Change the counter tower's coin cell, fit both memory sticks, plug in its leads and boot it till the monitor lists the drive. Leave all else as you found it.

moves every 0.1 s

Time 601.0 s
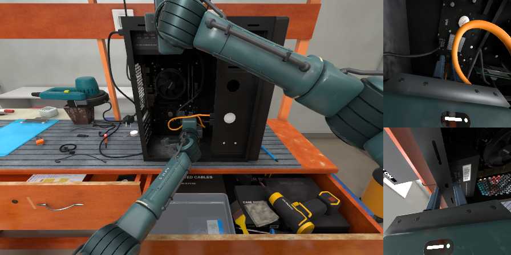C528 R477497379471498596500600502030e560528307 L495580413501499600499400499014e460591292 E500529

L500500495
L500500495
L501500495
L501501494
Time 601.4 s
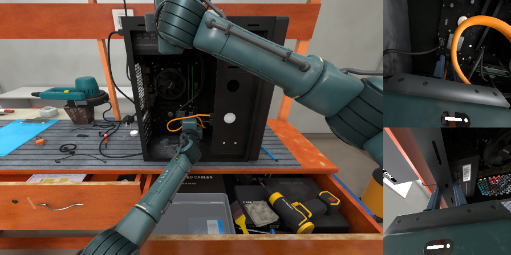C528 R477497379471498596500600502030e560528307 L495580411501499600499400499014e460593291 E500529

L500500494
hold
hold
hold
hold
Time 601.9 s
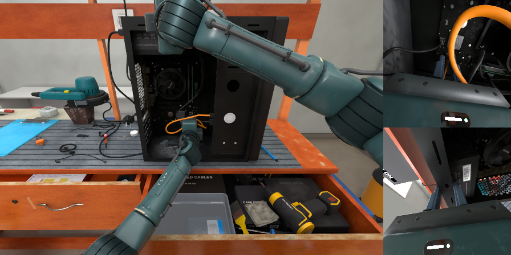C528 R477497379471498596500600502030e560528307 L495580410501499600499400499014e459595290 E500529

R502499500500500500530
hold
hold
hold
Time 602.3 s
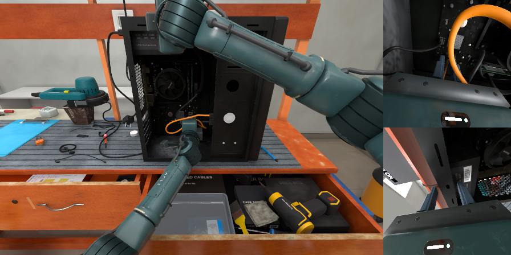C528 R477497379471498596499600502053e560528307 L495580410501499600499400499014e459595290 E500529

hold
R499500500
hold
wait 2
L500502496
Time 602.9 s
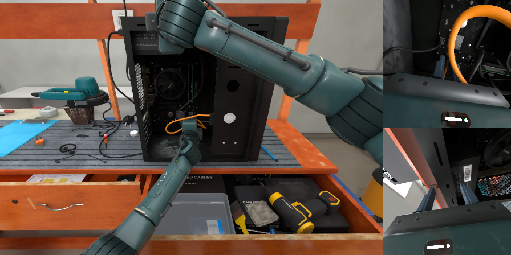C528 R477497379471498596500600502060e560528307 L495580410501499600499400499014e459595290 E500529

R501500498 L499504491
R503501486 L498505482
R505501472499501500480 L499504475
R509504461 L500502472
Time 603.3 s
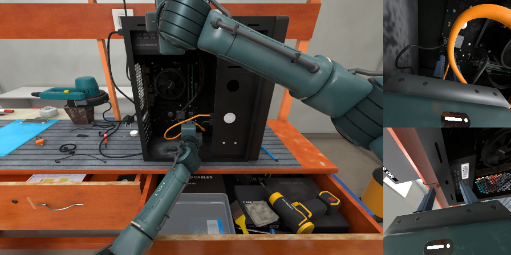C528 R478497373471498596500600502055e562527306 L495582403501499600499400499014e458601284 E500529

R513510456497500499500 L499501469
R521525464492500498500e526503496 L498501463
R528539475488500497500 L497500456
R531548481485500496500 L495500451500499500500
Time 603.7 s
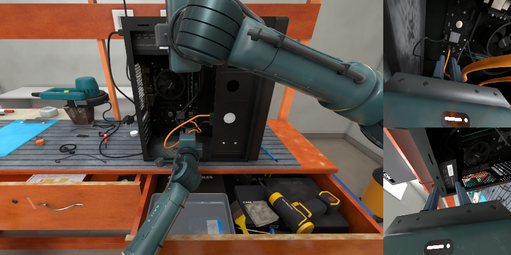C528 R487507357471509595502600492040e573530305 L494582386501499600499400499014e455611273 E500529

R532550482485500495500 L494500450e487521468
R532550482485500495500 L492500451e485518469
R533551482484500495500 L488499454499499501540
R532550482484500495500 L474494465496500506540
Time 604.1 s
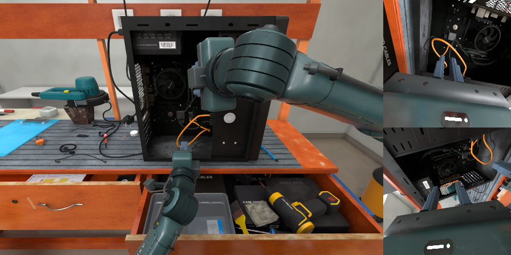C528 R501529349472532591509595470040e587537301 L490582365500500600500400500018e449619259 E500529

R529551481483501495500 L459491477492501511540
R516553479481503495500e511511495 L451489487490501514538
R505556476478505495500e497509502 L449487490489502515500e475495508
R497557475477506495500e487511508 L447487491489502515500e454489516
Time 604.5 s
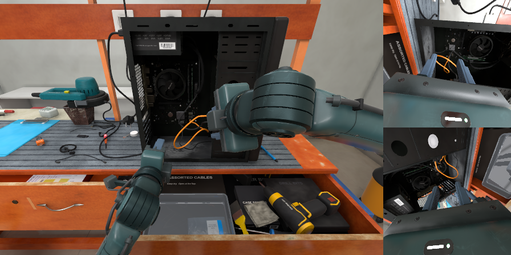C528 R509552340478558579514582444040e592544299 L470577357501514599519403514054e434620259 E500529

R495557475476506495500e483513510 L448488490489502515500
R493557475476506495500 L454488492491501512500
R493555473476506496500 L469492494493501508500
R492551474475505500500 L484496497496500505500
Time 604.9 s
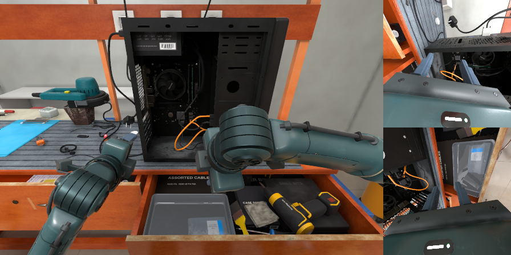C528 R506578329490583555512556418040e585552303 L452573353501528596537411526065e415613265 E500529

R489546476474504504500 L494499500
R487542477474504506500
R486540476474504507500
R488538479477504507500
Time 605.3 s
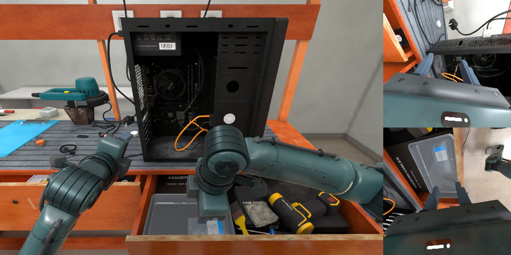C528 R501597318485597519504520402040e581564302 L450573353500529596538412527065e413612265 E500529

R490537484481503506500
R494535491489501504500
R497531497496500501500
R499525499
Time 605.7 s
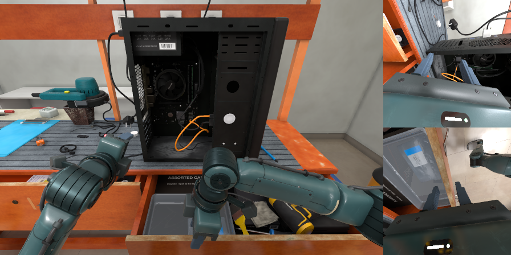C528 R498612313479598501500501400040e581574299 L450573353500529596538412527065e413612265 E500529

R500519500
R500511500
hold
R500500500
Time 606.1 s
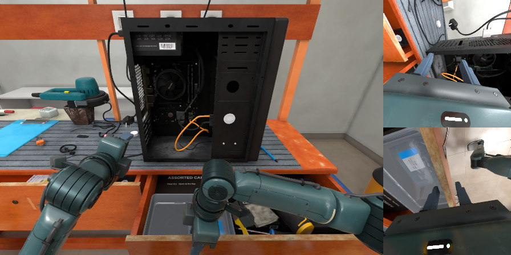C528 R497618313480598501501502400040e582577298 L450573353500529596538412527065e413612265 E500529

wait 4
L499500500
hold
hold
hold
R500500500500500500497
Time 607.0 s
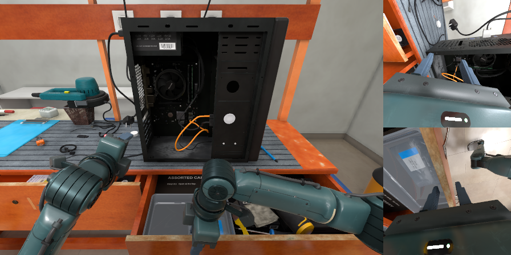C528 R498618313480598502501502400040e582577298 L450573353500529596538412527065e413612265 E500529

hold
R500500500500500500497
hold
R500500500500500500497
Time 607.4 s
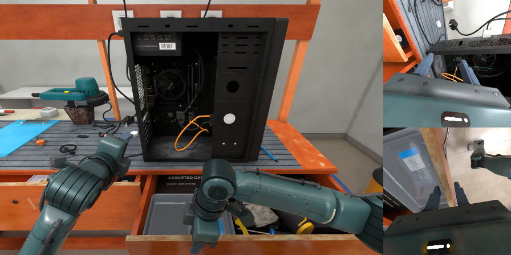C528 R498617313480598502501502400034e582577298 L450573353500529596538412527065e413612265 E500529

hold
R500500500500500500497
hold
R500500500500500500497
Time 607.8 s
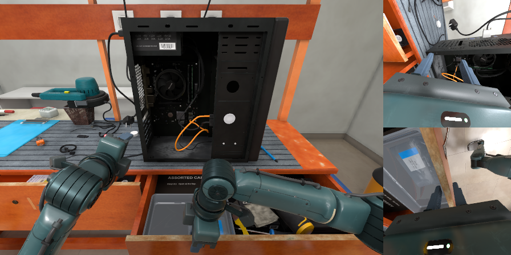C528 R498617313480598502501502400028e582577298 L450573353500529596538412527065e413612265 E500529

hold
R500500500500500500497
hold
R500500500500500500497
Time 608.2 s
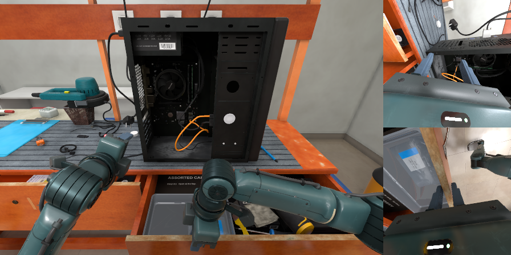C528 R498617313480598502501502400022e582577298 L450573353500529596538412527065e413612265 E500529

hold
R500500500500500500497
hold
R500500500500500500497
hold
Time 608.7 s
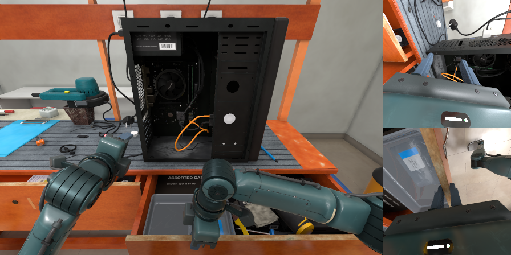C528 R498617313480598501501501400015e582577298 L450573353500529596538412527065e413612265 E500529

hold
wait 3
R500500505
R500500510
R500500521
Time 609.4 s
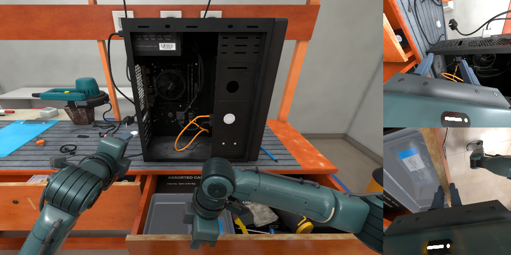C528 R497618314480598500501500400015e581576298 L450573353500529596538412527065e413612265 E500529

R500500530
R500500535
R501499534
R501499534
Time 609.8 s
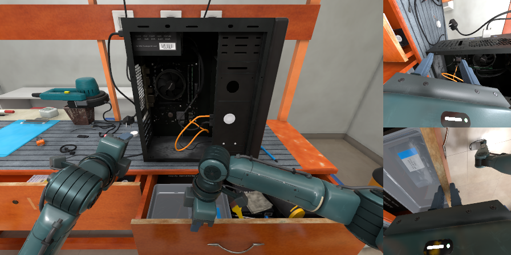C528 R497617326480598500501500400015e579575300 L450573353500529596538412527065e413612265 E500529

R501499535
R501499536
R501499535
R501499533
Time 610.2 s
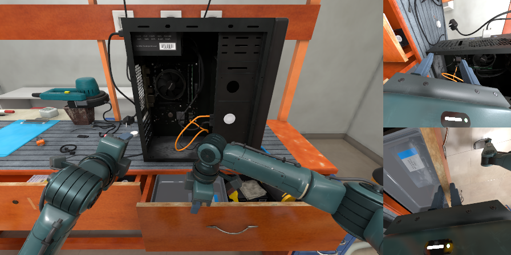C528 R497617339480598500501500400015e574573302 L450573353500529596538412527065e413612265 E500529

R501498530
R502498524
R502498518
R502498510
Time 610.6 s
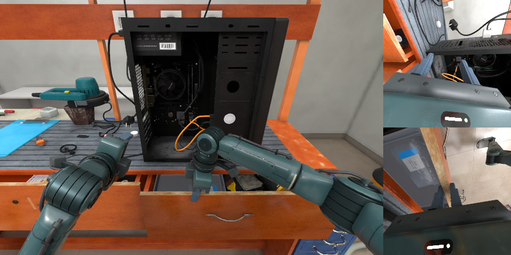C528 R497617348480598500501500400015e569571304 L450573353500529596538412527065e413612265 E500529

hold
hold
R500500500500500500500
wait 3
R500500500500500500515
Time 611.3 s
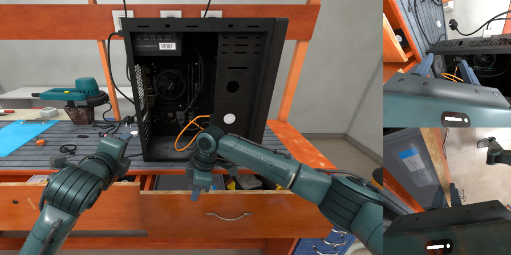C528 R497617348480598500501500400015e569571304 L450573353500529596538412527065e413612265 E500529

hold
hold
R500500500
hold
hold
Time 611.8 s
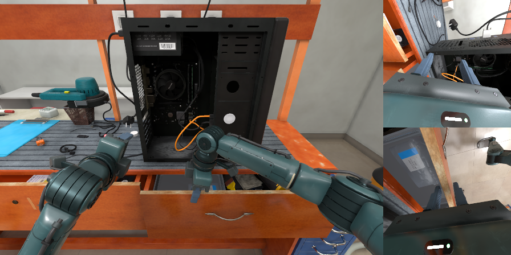C528 R497617348480598500501500400030e569571304 L450573353500529596538412527065e413612265 E500529

R501488502502500500500 L505500501498502496497
R503475503 L511501501495505491500
R510466500503500500500 L518501501492507486500
R519463496504500499500 L522500501489508483500
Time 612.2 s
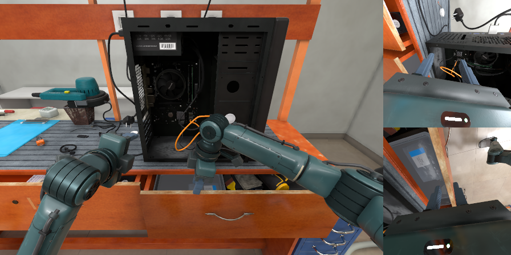C528 R501606349480598504501504400030e572567304 L456573353512537592526409533062e416612267 E500529

R536467491507500497500 L524500500486508481500
R550476488510499496500 L523501498484507480500
R557480486512499496500 L521501497482505480500
R559480486512499495500 L519501496480503482500
